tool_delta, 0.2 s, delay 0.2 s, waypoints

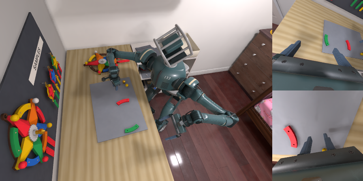R -127 997 762, 1 100 1, -53 -1 85, 40. L 218 864 344, -76 64 -10, -24 -12 96, 110. Base. Camera 1077, 4 81 59, 100 -5 0

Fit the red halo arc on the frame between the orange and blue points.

R496400502501500509500 L500500500499499500500 B500500500
